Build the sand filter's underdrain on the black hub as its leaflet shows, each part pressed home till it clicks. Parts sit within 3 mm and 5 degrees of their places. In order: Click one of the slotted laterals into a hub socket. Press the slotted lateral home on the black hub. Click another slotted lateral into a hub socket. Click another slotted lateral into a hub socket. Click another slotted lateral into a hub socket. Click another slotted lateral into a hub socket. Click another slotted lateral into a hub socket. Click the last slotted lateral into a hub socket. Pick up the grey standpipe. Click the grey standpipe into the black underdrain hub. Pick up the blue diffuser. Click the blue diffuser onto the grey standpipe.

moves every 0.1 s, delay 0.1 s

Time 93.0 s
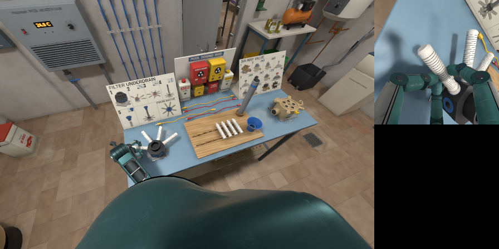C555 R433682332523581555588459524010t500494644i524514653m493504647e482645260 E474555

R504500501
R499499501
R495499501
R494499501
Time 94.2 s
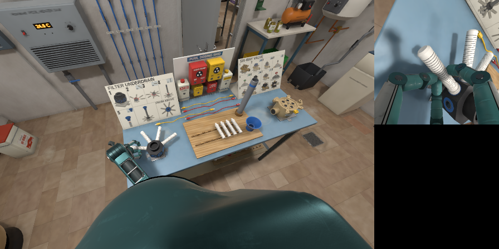C555 R430682332525580554588458522015t500490646i524514653m491505647e478644261 E474555

Rt500479506i504502499m482510505
Rt500493502m493504502
Rt500501500i501501500
hold
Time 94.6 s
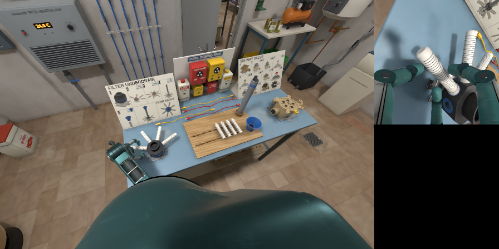C555 R430682333525580554588458522046t500467653i527515652m473516653e478644261 E474555

R500498500
R498490495
R495480492500499500500
R494470499500494498500
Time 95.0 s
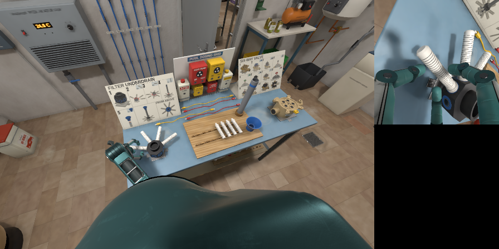C555 R429678331525580554588458523045t500469653i527515652m473515653e477644261 E474555

R497464512500489495500
R503467526501485493500
R510473535502483493500
R518481539503483492500
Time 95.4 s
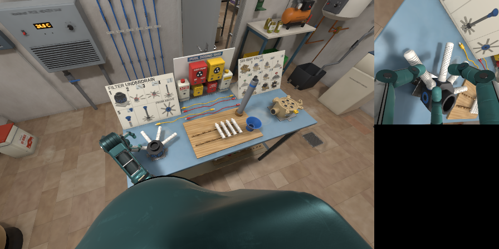C555 R430665340520578560578450539044t500469653i527515652m473515653e473641269 E474555

R525485539504484491500
R530490538505484490500
R534494537506484489500
R538498536506485488500
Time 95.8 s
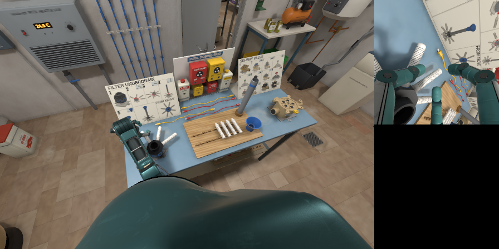C555 R440660354515572568562440550044t500469653i527515652m473515653e474639275 E474555

R541500534505485488500
R543502530504486487500
R544504526503486486500
R545505523502486486500
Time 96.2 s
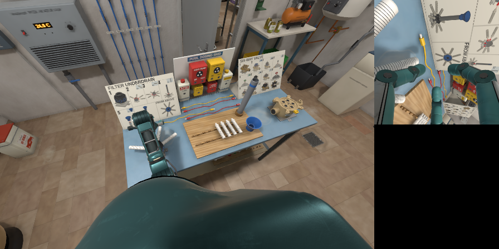C555 R457660368512565575538427557044t500469653i527515652m473515653e480638279 E474555

R546505521501487486500
R545506517500487485500
R545506514499487485500
R545506511497488485500
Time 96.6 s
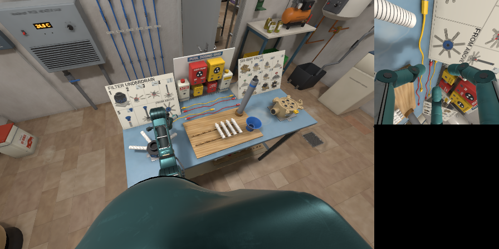C555 R477663376509562578510422561044t500469653i527515652m473515653e486638283 E474555

R544506509496489485500
R543507506495489484500
R543507503494489484500
R542507500492489485500
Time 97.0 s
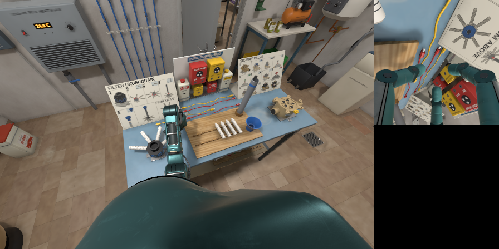C555 R495666380510565576482426565044t500469653i527515652m473515653e492637285 E474555

R541507498491490486500
R540507497491491486500
R539507495490491486500
R538506492489491486500
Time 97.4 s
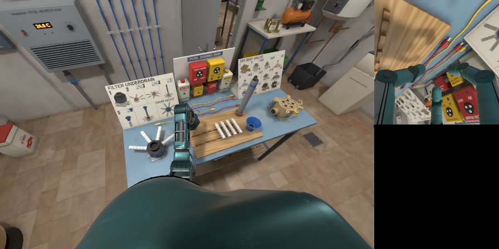C555 R515669378514573567456444570044t500469653i527515652m473515653e498635288 E474555

R536505491489491486500
R535505490488492486500
R533504489488492487500
R533504488487493487500
